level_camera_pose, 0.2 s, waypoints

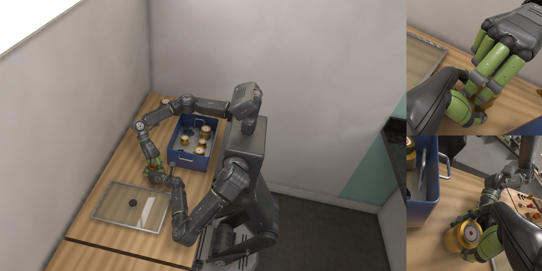R -155 1254 1124, 1 100 -1, 68 -1 -73, 67, tips 15 6 124, 24 87 126, 6 88 125, -10 40 66, -21 39 60. L -155 1305 1125, -15 44 89, 99 0 17, 61, tips 15 -9 124, 23 -84 125, 6 -85 125, -10 -43 56, -22 -42 51. Base. Camera 1348, 6 68 73, 100 -9 0
R461814531501600499568499427067t500500500i500500500m500500500r500500500l500500500 L461826531485544589599500517061t500500500i500500500m500500500r500500500l500500500 B500500500

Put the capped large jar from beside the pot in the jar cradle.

R461813531500600500595500470067 L461826531486544588599500516046t503468494i499516498m500515497l501501501
